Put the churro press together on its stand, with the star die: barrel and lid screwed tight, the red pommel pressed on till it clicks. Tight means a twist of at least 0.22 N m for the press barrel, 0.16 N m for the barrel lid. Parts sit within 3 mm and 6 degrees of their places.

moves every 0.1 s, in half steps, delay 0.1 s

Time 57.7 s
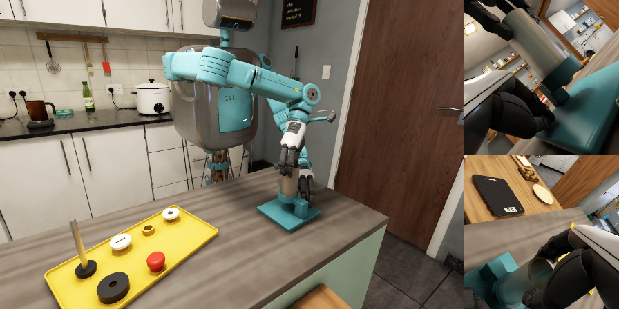C522 R544574405500600500441500419041t512517624i524574625m507574625e489505416 L559605408499578438501562578000t513452622i522449626m504449627e563564526

R500502498502530500500t511532492i497485497m499486496
R500502498500518500500t512529492i497487497m499487496
Rt513528493i498488497
Rt513526494i498489498m499488497
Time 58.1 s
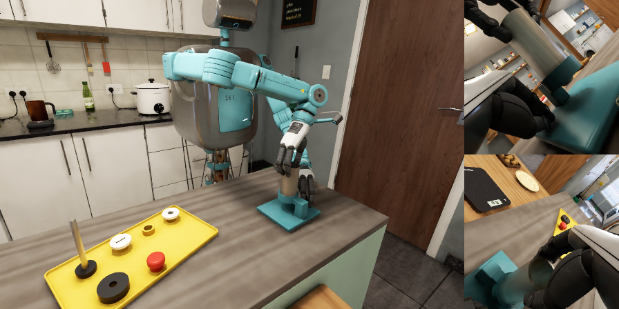C522 R544574405500600500429500430041t510517624i524573625m507575625e493506419 L559605408499578438501562578000t513452622i522449626m504449627e563564526

Rt514525495m499489497
Rt514523495i497490498m499490497
R500502498502506500500t514523495
R500502498502510500500t514522495
R500502498500522500500t515524495i498489498m499489497
R500502498500534500500t515526494i498488498m499488497
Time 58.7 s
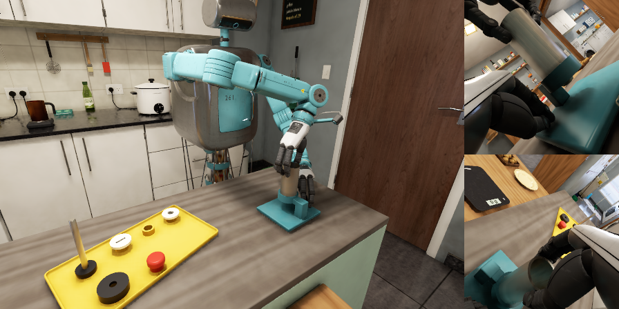C522 R544574405500600500428500431042t511517624i524574625m506575625e493506419 L559605408499578438501562578000t513452622i522449626m504449627e563564526

R501502496500540500500t516527494
R503502496500538500500i497487497m500490497
R503502494500528500500t516526494
R501502496
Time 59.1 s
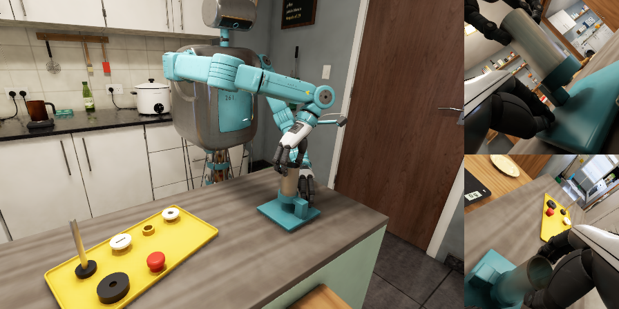C522 R544574405500600500415500447041t511518624i525575626m506573625e496509422 L559605408499578438501562578000t513452622i522449626m504449627e563564526

hold
hold
Rt507516497i498492498m500493498
Rt501503500i500499500m500499500
R500502498500506500500t500499500i500501500m500501500
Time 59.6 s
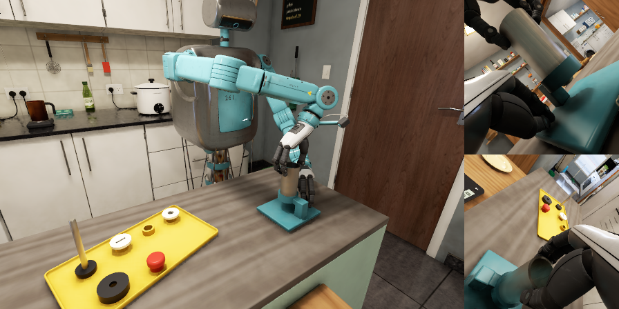C522 R544574405500600500412500453042t515517624i524574625m506575625e497509422 L559605408499578438501562578000t513452622i522449626m504449627e563564526

Rt501499500i500502500m500501500
Rt501499500i500502500m500502500
R500498498500502500500t501498500i500503500m500503500
R500488498t501494500i500507500m500507500
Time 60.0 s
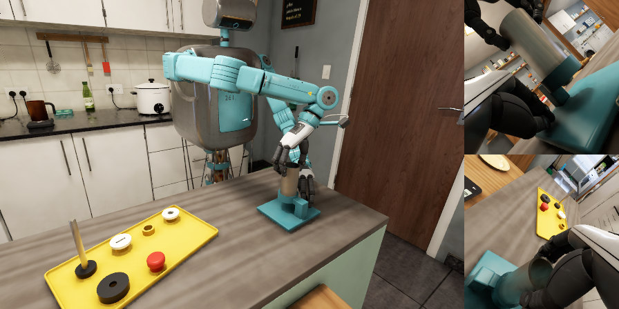C522 R544574405500600500411500455047t515514625i525577625m506577625e497509423 L559605408499578438501562578000t513452622i522449626m504449627e563564526

R500472498t501493500i499507500m500507500
R496452497500498500500t500496500e495456493
R489440494500494500500m501502500e486432489
R467448482500482500500t499501500e462428475
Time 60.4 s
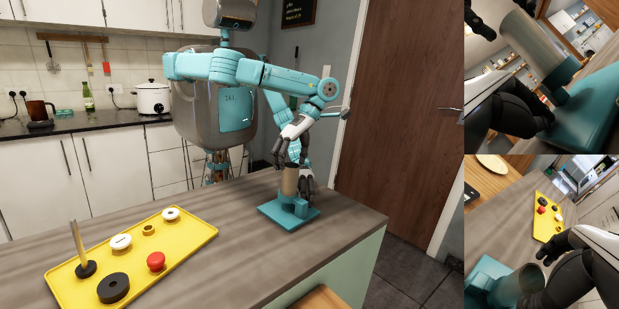C522 R543568405500600500411500455060t516508625i524583625m506583625e497505422 L559605408499578438501562578000t513452622i522449626m504449627e563564526

R441468469500470500500e434436459
R418488459500460500500e405448450
R409500455502454502500e391462452
R405504452502450502500e381472460
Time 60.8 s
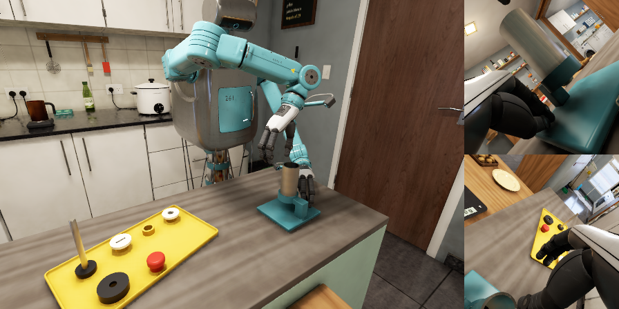C522 R530560398501600499424500435059t515509625i524584625m507584625e484492414 L559605408499578438501562578000t513452622i522449626m504449627e563564526

R403506454502450500500e371492462
R403504454500450500500
R403502452500450500500
R403504452500452500500
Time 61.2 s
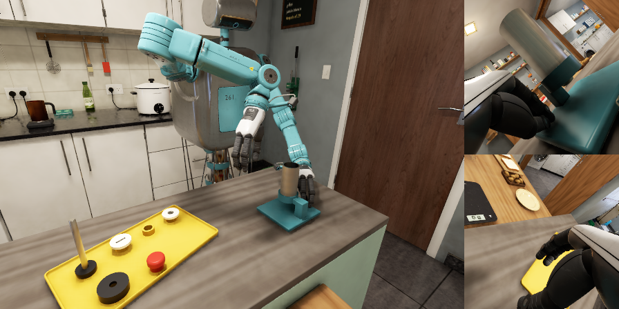C522 R509561388500600500453500412059t515509625i524584625m507584625e457488406 L559605408499578438501562578000t513452622i522449626m504449627e563563526

R405504454500452500500e352530511
R405506454500450500500e345548526
R403506452500450502500e350554542
R401504451500450502500
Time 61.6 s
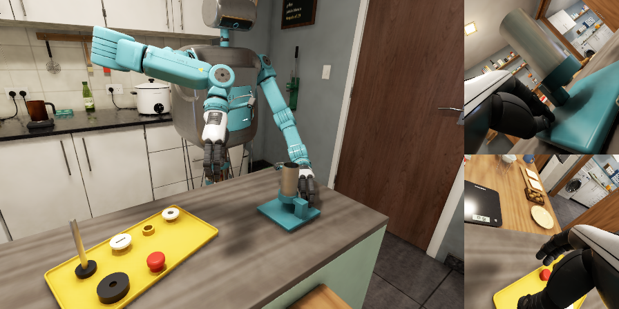C522 R489562378501600500487500401059t515509625i524584625m507584625e425494408 L559605408499578438501562578000t513452622i522449626m504449627e563564526

R401504451500450500500
R401504451500452500500
R401504451498452500500
R403504452500450500500
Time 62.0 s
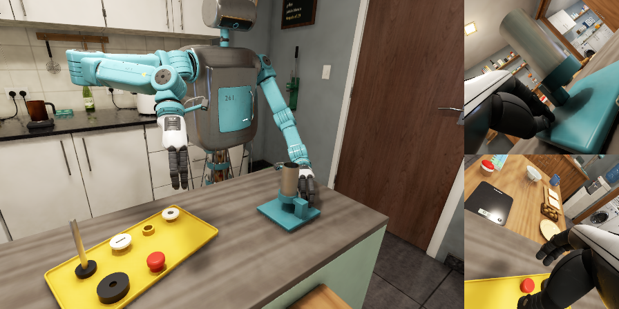C522 R469562368500600501523500403059t515509625i524584625m507584625e399505421 L559605408499578438501562578000t513452622i522449626m504449627e563564526

R403506454500448502500
R403506452500450502500
R401504451500450502500e486518522
R401504451500450500500
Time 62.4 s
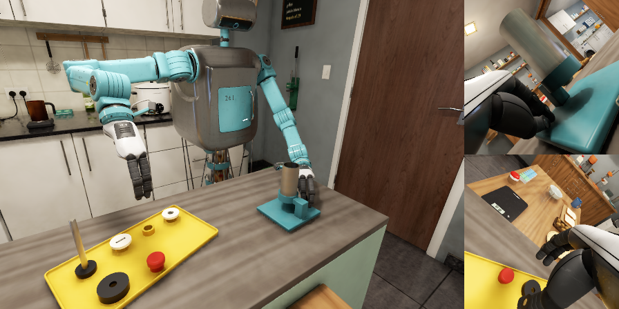C522 R451563359500600501552501415059t515509625i524584625m507584625e389511432 L559605408499578438501562578000t513452622i522449626m504449627e563564526

R405506454500448500500
R413504456498452502500
R424502460498458502500
R441502469500468502500
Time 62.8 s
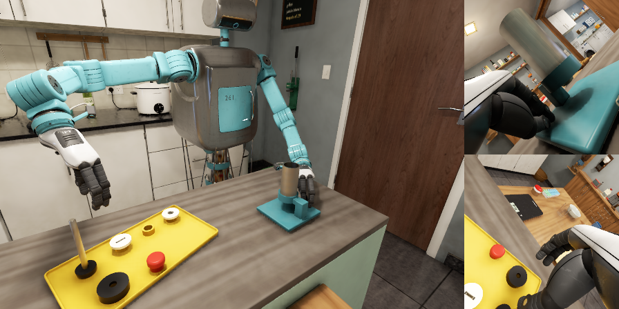C522 R429564348500600500581500441059t515509625i524584625m507584625e391511430 L559605408499578438501562578000t513452622i522449626m504449627e563564526

R459500478500478500500
R480502488
hold
R500502498500500502500
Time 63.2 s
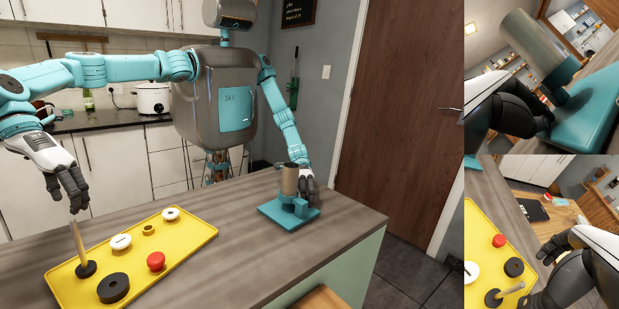C522 R422564345501600500588500452059t515509625i524584625m507584625e397507423 L559605408499578438501562578000t513452622i522449626m504449627e563564526

hold
hold
R500514498t500505500i500494500m500494500
R500528498t500511500i500489500m500489500
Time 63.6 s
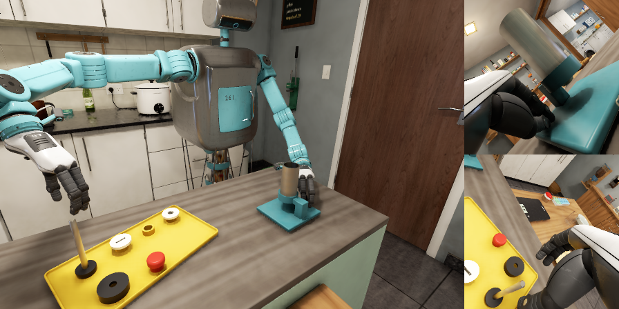C522 R422564345500600500588500452059t515509625i524584625m507584625e397507423 L559605408499578438501562578000t513452622i522449626m504449627e563564526

R501546496t500511500i500488500m500488500
R501554496t500511500i500490500m500493500
R500550498t500503500i500495500m500495500
R500538500t500503500i500497500m500496500
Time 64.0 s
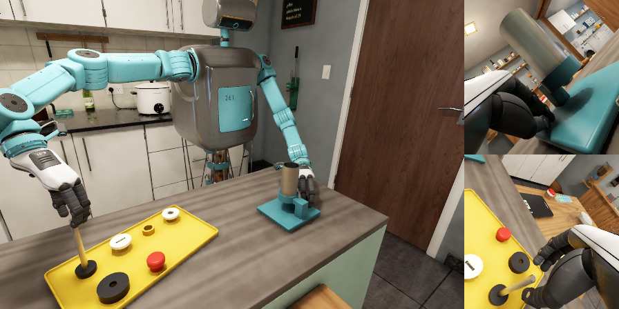C522 R422574344500600501588500452034t515522625i524570625m507572625e400506421 L559605408499578438501562578000t513452622i522449626m504449627e563564526

R500522500m500498500
Rt501509498i500495499m500496499
Rt500503500i500499500m500499500
Ri500501500
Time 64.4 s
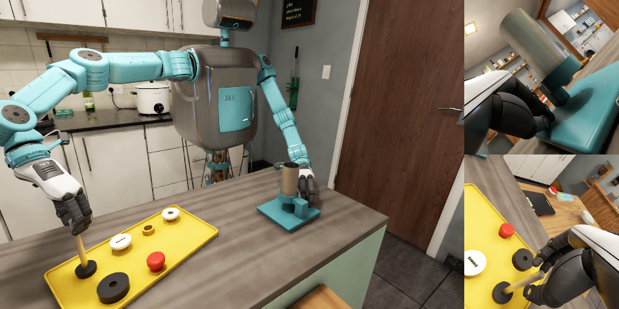C522 R422578344500600500588500452025t515527624i524566625m507567625e401507419 L559605408499578438501562578000t513452622i522449626m504449627e563564526

Rm500501500
Rt500504500i500496500m500495500
Rt500506500
Rt500506500m500495500
Rt500505500i500495500m500495500
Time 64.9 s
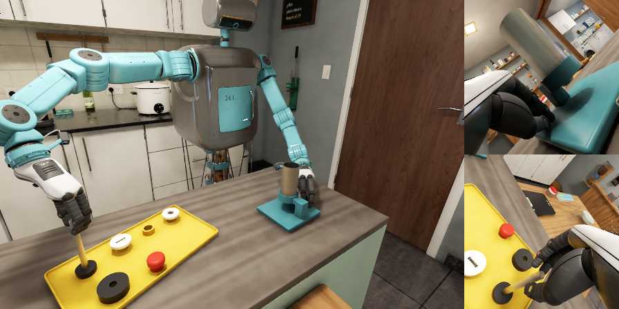C522 R422577344500600500588500452020t515529625i524565625m507564625e401507420 L559605408499578438501562578000t513452622i522449626m504449627e563564526

Rt500505500m500495500
Rt500505500i500495500m500495500
Rt500505500i500495500m500495500
Rt500505500i500495500m500495500
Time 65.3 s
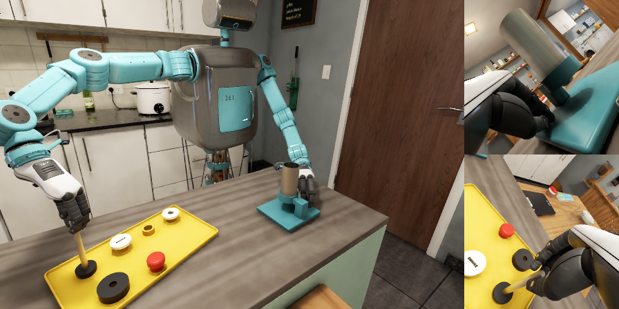C522 R422577344500600500588500452009t515535625i524560625m507558625e401507420 L559605408499578438501562578000t513452622i522449626m504449627e563564526

Rt500500499i500495500m500500499
Ri500494500
Rt500507498i500499499m500497499
Rt500509498m500495499
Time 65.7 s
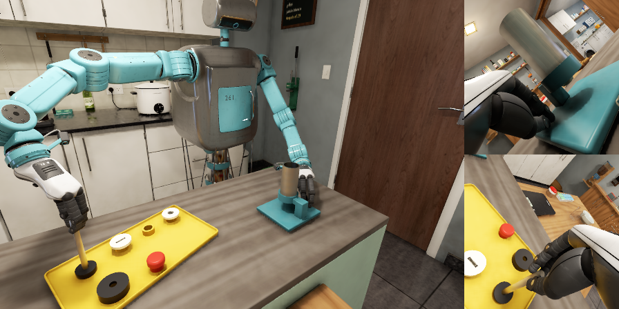C522 R422577344500600500588500452006t515535625i524555626m507557625e401507420 L559605408499578438501562578000t513452622i522449626m504449627e563564526

R502494498
R502482498t501506499i499499500
R509464504i499498499
R524448511i499497499
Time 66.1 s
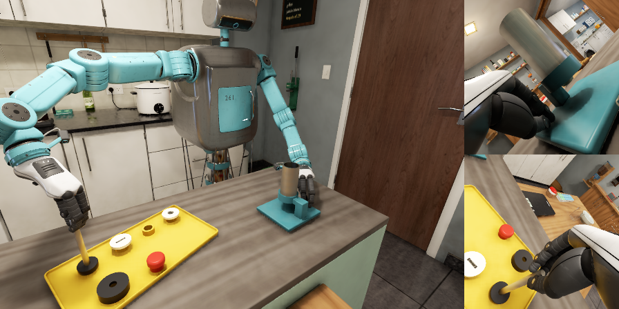C522 R422576344500600500588500452004t515537625i524556625m507557626e400507420 L559605408499578438501562578000t513452622i522449626m504449627e563564526

R549444521
R572450531t500507498m499496498
R586460540m499495498e473504526
R592464543
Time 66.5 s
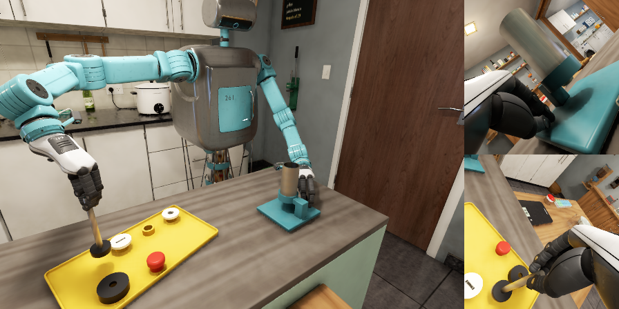C522 R431565349500600500588500452004t516537625i524556625m507556626e394508426 L559605408499578438501562578000t513452622i522449626m504449627e563564526

R594468544
R594468542
R594468544
R594468544
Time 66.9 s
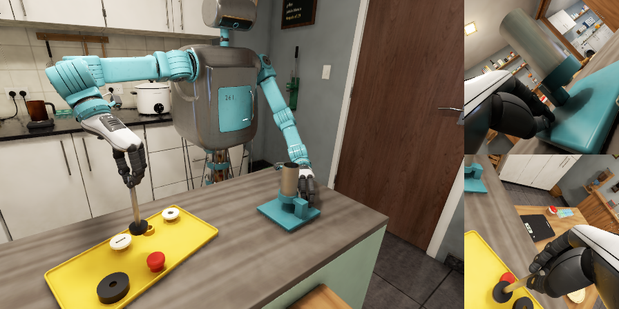C522 R448559357499600500588501452004t516537625i524556625m506556626e392508428 L559605408499578438501562578000t513452622i522449626m504449627e563563526

R594468544
R594468544
R594466544
R594468544
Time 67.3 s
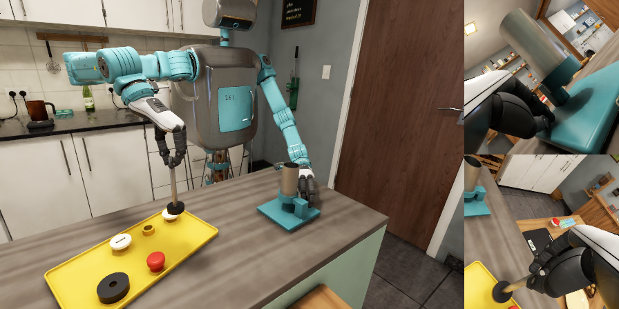C522 R470551368499600500588500452004t516537625i524556625m506556626e395506425 L559605408499578438501562578000t513452622i522449626m504449627e563564526

R592468543
R592468543500498498500
R594468544
R594468544
